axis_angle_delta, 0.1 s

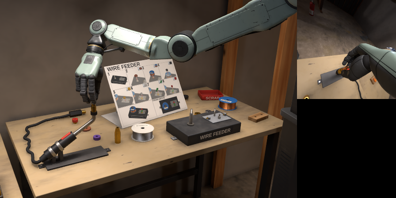R 396 594 237, 0 0 -100, -85 52 0, 17, tips 20 38 149, 31 74 150, 8 74 150, -13 48 80. Base. Camera -801 703 675, 91 -24 -35, -25 -97 2

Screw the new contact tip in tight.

position: 0.0 0.0 -0.1; rotation: -0.32 0.03 -0.95 0.1; gripper: 1.1; thumb: 0.0 0.3 0.0; index: 0.0 -0.5 0.0; middle: 0.0 -0.5 0.0; ring: 0.0 0.0 0.0
base: 0.0 0.0 0.0
